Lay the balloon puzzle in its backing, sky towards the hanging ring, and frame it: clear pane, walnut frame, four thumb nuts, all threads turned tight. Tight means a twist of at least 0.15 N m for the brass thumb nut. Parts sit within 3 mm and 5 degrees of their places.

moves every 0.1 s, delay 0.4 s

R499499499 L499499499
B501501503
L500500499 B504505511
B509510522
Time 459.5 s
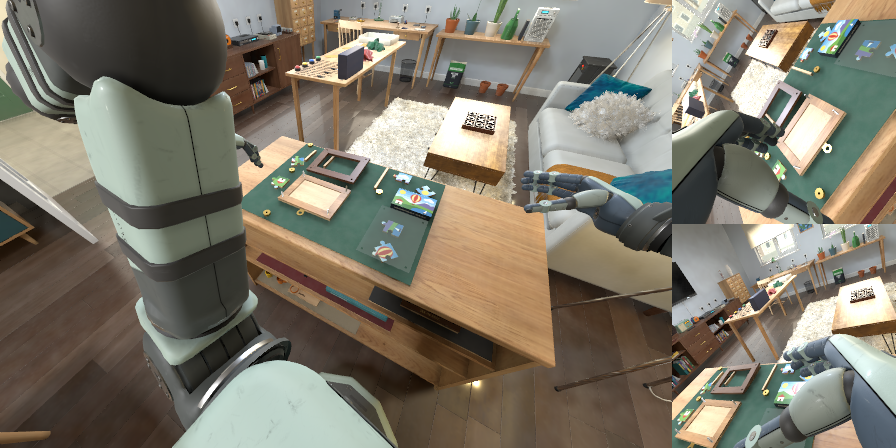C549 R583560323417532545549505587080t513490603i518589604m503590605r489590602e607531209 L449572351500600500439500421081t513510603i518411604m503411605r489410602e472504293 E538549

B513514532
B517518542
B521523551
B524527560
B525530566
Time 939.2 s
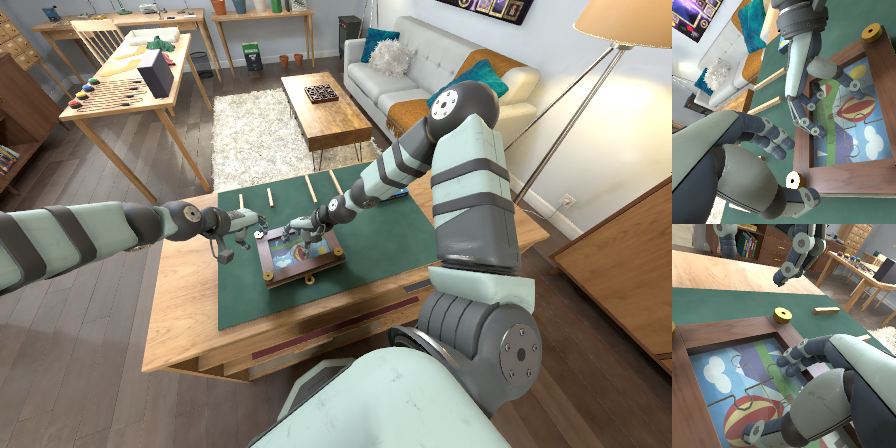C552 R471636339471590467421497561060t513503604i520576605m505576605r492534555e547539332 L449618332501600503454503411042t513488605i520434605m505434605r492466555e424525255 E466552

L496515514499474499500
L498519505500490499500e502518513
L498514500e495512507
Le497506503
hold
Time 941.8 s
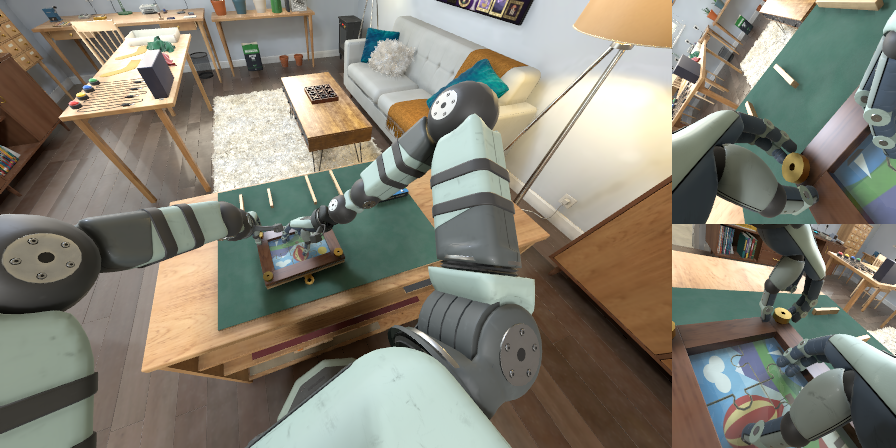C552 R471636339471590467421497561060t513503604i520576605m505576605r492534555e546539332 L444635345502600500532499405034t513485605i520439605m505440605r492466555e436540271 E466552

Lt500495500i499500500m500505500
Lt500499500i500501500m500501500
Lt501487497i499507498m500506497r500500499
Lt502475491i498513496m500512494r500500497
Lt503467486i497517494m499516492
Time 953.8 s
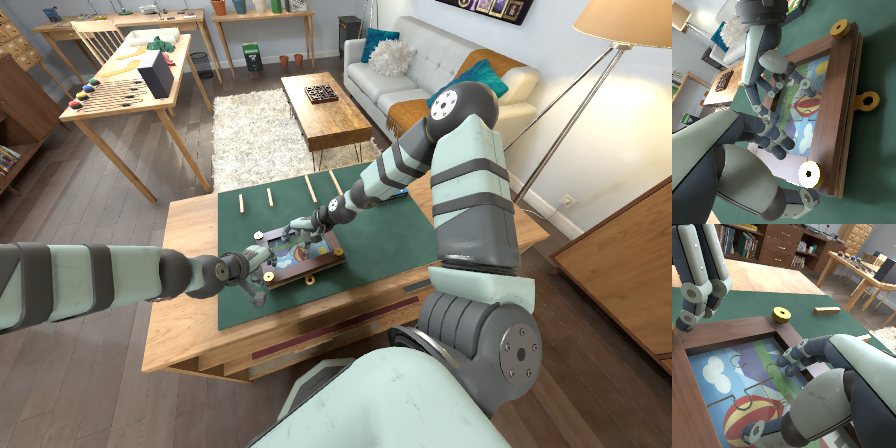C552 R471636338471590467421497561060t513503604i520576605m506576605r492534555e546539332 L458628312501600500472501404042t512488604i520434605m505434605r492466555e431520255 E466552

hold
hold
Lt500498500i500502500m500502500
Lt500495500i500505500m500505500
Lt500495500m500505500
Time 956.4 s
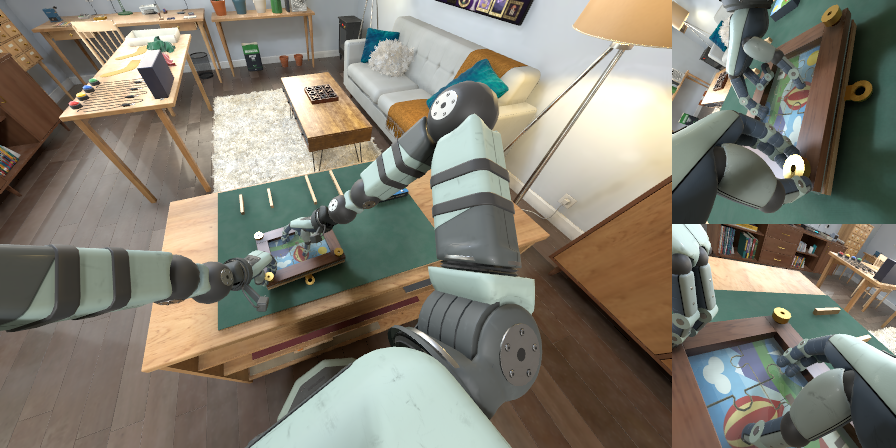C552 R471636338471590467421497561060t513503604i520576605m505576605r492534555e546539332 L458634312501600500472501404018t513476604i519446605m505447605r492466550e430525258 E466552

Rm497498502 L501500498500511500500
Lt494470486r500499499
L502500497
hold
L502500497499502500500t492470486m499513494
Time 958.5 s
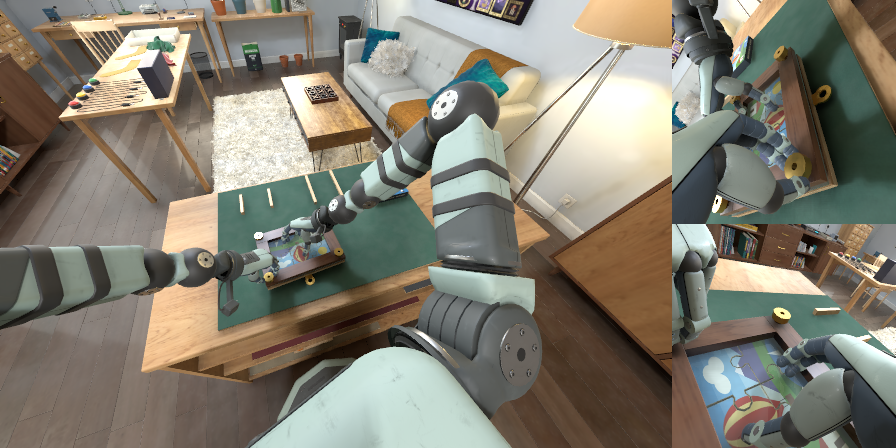C552 R471636338471590467420497561060t513503604i520576605m505576605r492534555e546539332 L457634312501600501430502429013t504472602i518445606m505449605r491464547e422529258 E466552

Lt506518507i499496500m503495500r501502506
Lt505524508i500492500m502491500r500501505
Rm496499501 Lt506529509i500492500r500500505
Lt508532509m501495501r500500504
Lt509532506i500498500
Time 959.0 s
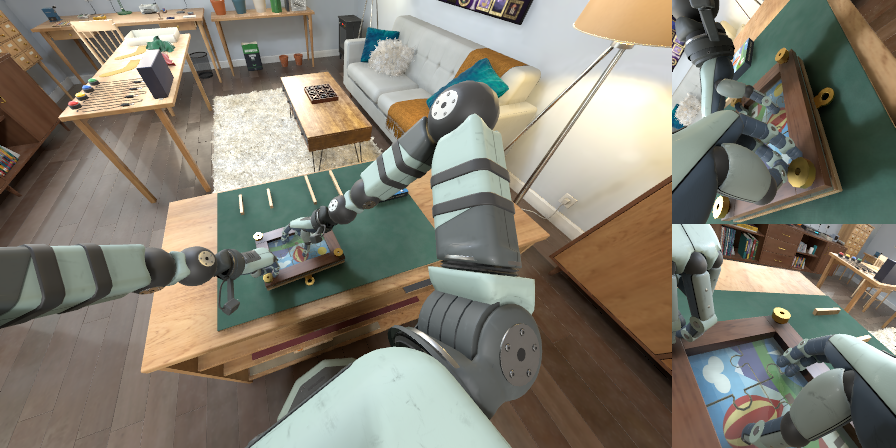C552 R471636338471590467420497560060t513503604i520576605m506576606r492534555e546539332 L458633313502600502429502430000t504454596i520450605m503451605r491464548e422529258 E466552

Lt512532505
Rm496497501 Lt512531504i500501500
Lt512531503
L497507492t512531502
L497503491t512531502
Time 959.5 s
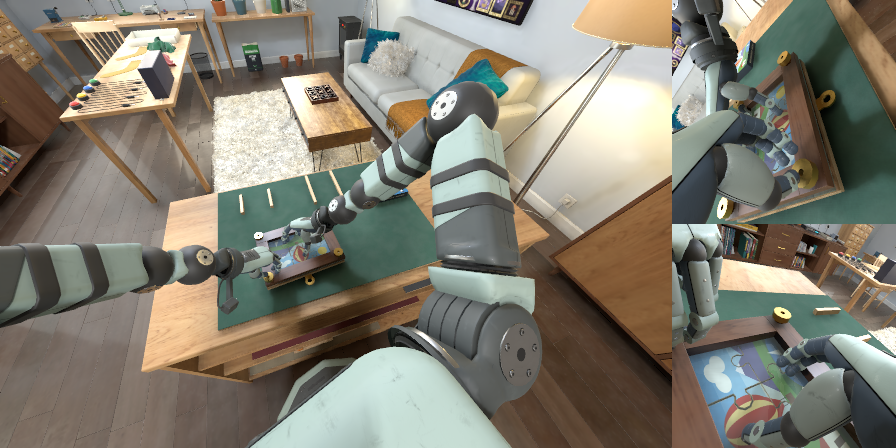C552 R471636338471590467420497561060t513503604i520576605m505577605r492534555e546539333 L458632313502600502429503430014t509468601i520441605m505442605r492466555e422528258 E466552

L498500493
L500492500500499500500t495493501
L500492500t491489500i500493500m500493499
L500495500t491488500
Rm497498502 L500497500t495494499m500494500
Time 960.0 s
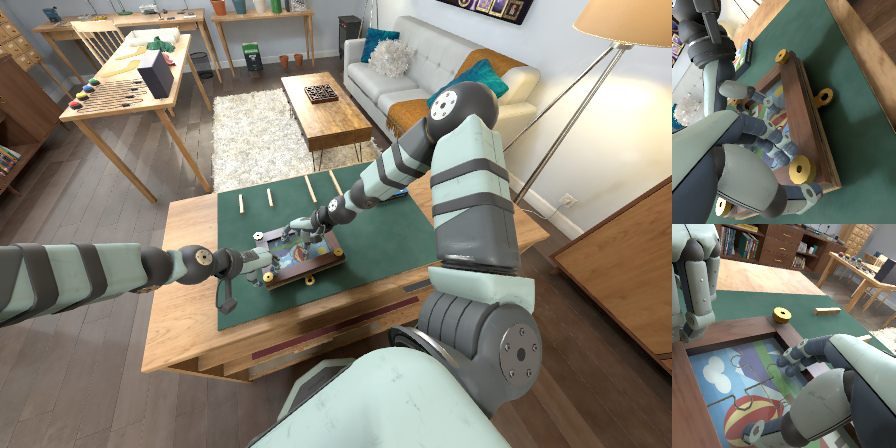C552 R471636338471590467420497560060t513503604i520576605m505576605r492534555e546539332 L457632312501600500429501430039t520494605i520442605m505442606r492466556e422528257 E466552

hold
hold
hold
R504497498
R504485498e506487493
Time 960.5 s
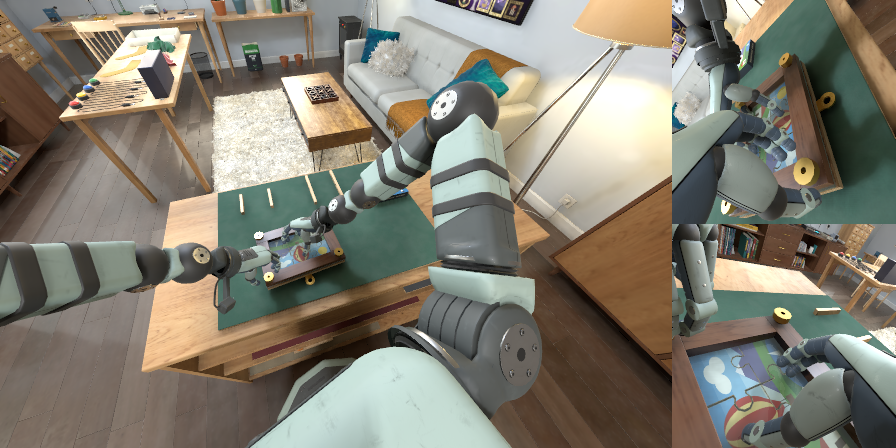C552 R471636338471590467420497561060t513503604i520576605m505576605r492534555e546539332 L457629312501600500429501429040t513488605i520436605m505436605r492466556e423526256 E466552

R504473498m499498501
R507467497500498499500t500502500i500498500m502499499
R512470495504486497500t500505500i500494500m503497499
R516477494509472494500m503495499
R516487494513463494500t500505500i500494500m501495499
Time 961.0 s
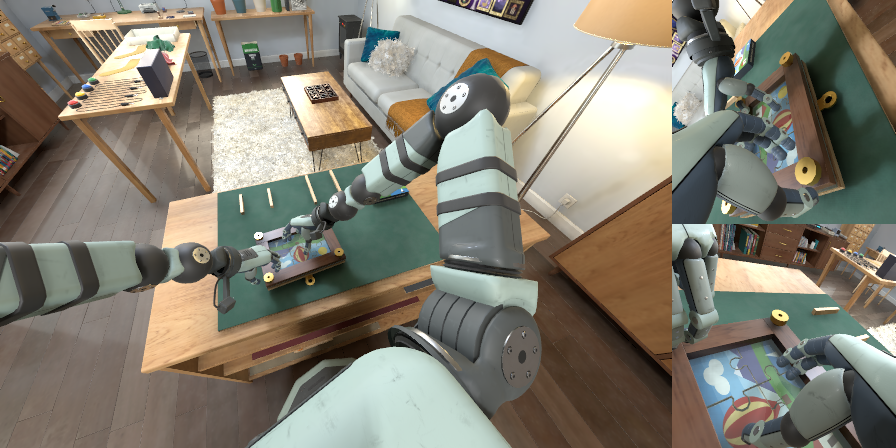C552 R472632337473590465421500561059t513503604i520576605m502574607r492534555e548536330 L458630311501600500429501429040t512487604i520435605m505435605r492466556e423526255 E466552

R515495494515458496500t500505500i500496500m501495499 L499498500
R516499493516455499500m500497500 L500489500
R517499492515455501500t500508500i499496500m500496500r500500499 L502479502499500499500t500501500i500498500m500498500
R518499492513455503500t500501500i500499500m500499500r500500501 L509478512495498495500t500505500i500495500m500495500
R518499492510453504500t500503500i500498500m500498500r501500500 L516482526491496490500t500508500i500492500m500492500
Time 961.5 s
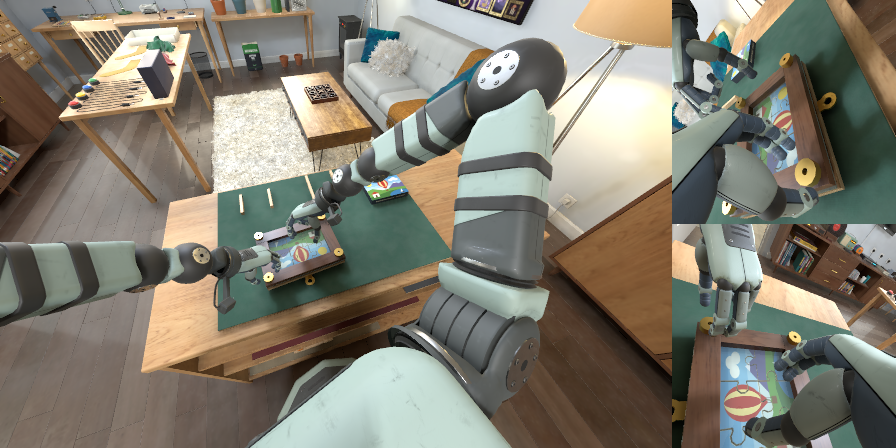C552 R480621336494596473402499521048t513508604i520569605m505569605r492534555e552526323 L457629312501600500429501429040t512487604i520435605m505435605r492466556e423526255 E466552

R518500494507453504500t500498500i500501500m500501500r500500501 L522491537487495486500t500509500i500491500m500491500
R519501495504452504500t500499500 L524497542486494485500
R519501495501452502500 L523503539488494486500
R519500494500453501500 L520507532490495487500
R519501492500452500500 L514514521493496490500
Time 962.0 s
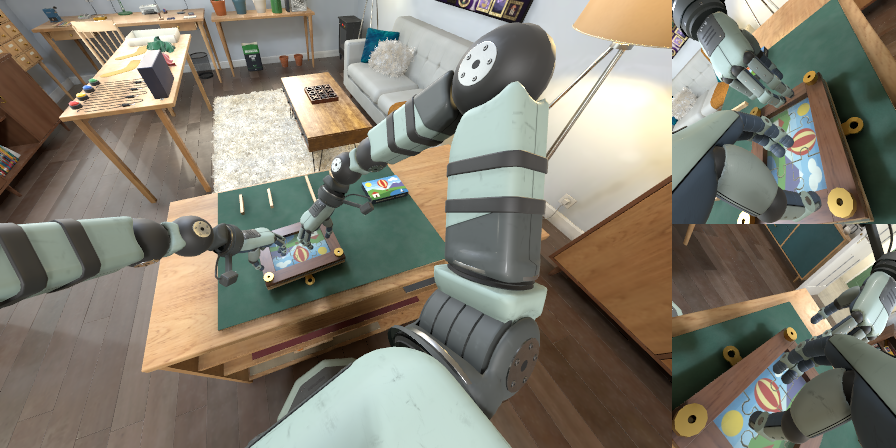C552 R490620333502600497421500439039t513513605i520566605m505565605r492534556e545522321 L463620320511599491432501427051t512492604i520429605m505429605r492466556e424525255 E466552

R517505493500455499500 L508519511497498495500
R511513495500470499500 L504521504499499498500
R505520497500487500500 L501521500
R502515499500496500500 L501518500
R501505499 L501514500
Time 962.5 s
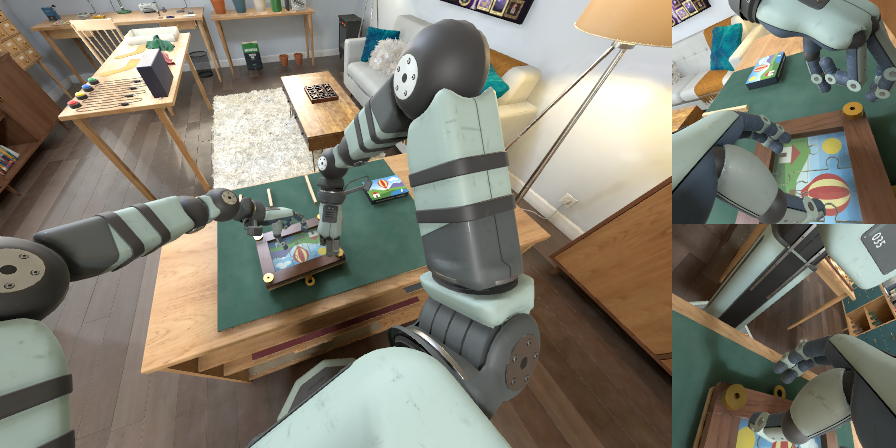C552 R500621330500600500498500400041t513512605i520567605m505567605r492534556e527521317 L474624336534590474439500421060t512497604i520424605m505424605r492466556e424545268 E466552

L500512499
L499510497
L499505498
hold
hold
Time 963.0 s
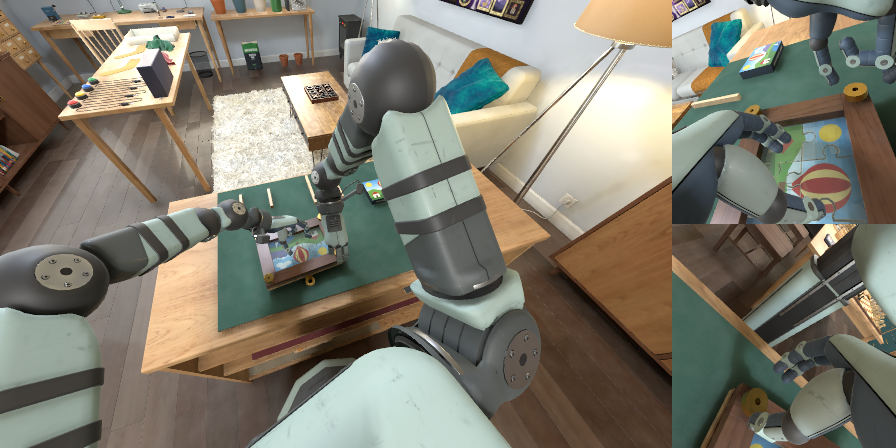C552 R502628329500600499518499402041t513512605i520567605m505567605r492534556e515524315 L475634337535590473439500421060t512497604i520424605m505424605r492466556e426554271 E466552

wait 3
L500499498
R499499499 L500498498
hold
L500499498
hold
